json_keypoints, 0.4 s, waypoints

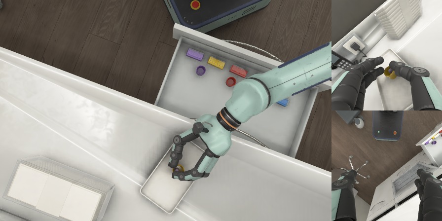R 532 19 499, 0 0 -100, 0 100 0, 152, tips 0 -92 177, 15 90 178, -15 90 178. L 568 746 290, 84 34 -42, 11 -88 -47, 13, tips 0 18 177, 15 -17 178, -15 -18 178. Camera 571 656 1218, -4 -7 -100, -91 41 1
{"right": {"points": [531.6, 19.0, 619.4, 531.7, -67.2, 499.4, 531.6, 105.1, 499.4], "thumb": [0.0, -91.8, 176.7], "index": [15.2, 90.1, 178.2], "middle": [-15.2, 90.1, 178.2]}, "left": {"points": [467.5, 705.4, 340.5, 570.3, 731.2, 281.8, 566.5, 760.1, 297.2], "thumb": [0.0, 18.1, 176.8], "index": [15.2, -17.0, 178.3], "middle": [-15.2, -17.7, 178.1]}}

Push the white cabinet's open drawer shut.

{"right": {"points": [531.7, 19.0, 619.4, 531.7, -67.1, 499.3, 531.6, 105.2, 499.4]}, "left": {"points": [457.4, 697.8, 356.6, 559.4, 724.8, 297.3, 555.6, 753.3, 312.7], "thumb": [0.0, 17.9, 176.8], "index": [15.2, -17.1, 178.4], "middle": [-15.2, -17.9, 178.0]}}
